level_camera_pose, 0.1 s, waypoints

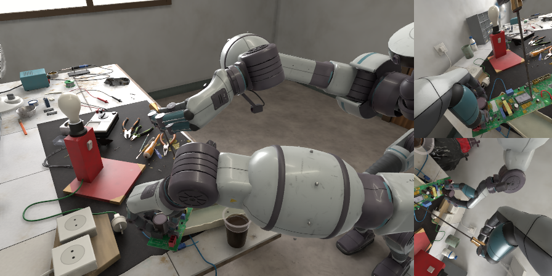R -110 297 571, -90 29 31, -30 8 -95, 10, tips 21 40 153, 31 70 154, 7 70 154. L -118 508 452, 7 97 22, 98 -2 -22, 25, tips 19 -34 153, 31 -79 154, 5 -79 154. Camera 603, -1 53 85, 100 2 0
R472574393410529531470508405010t500500500i500500500m500500500 L470627363507597522598498478025t500500500i500500500m500500500

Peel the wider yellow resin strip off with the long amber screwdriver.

R473574393409529531470507405000t503531488i497482492m500489495 L470627363507597523598498478011t503469490i499520493m501511496
